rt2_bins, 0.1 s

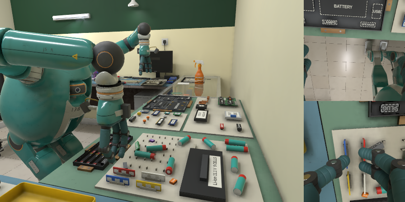R 535 -428 76, -2 5 -100, 1 100 5, 12, tips 0 -15 146, 12 14 147, -12 14 147. L 367 313 203, 0 0 -100, 0 -100 0, 126, tips 0 75 145, 12 -74 147, -12 -74 147. Base. Camera 767 -859 327, -29 93 -24, 96 29 -2

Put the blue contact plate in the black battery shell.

0 129 125 129 125 127 129 231 128 128 128 128 128 128 128 128 128 128 128 128 128 128 128 0 128 128 128 128 128 128 128 128 128 128 128 128
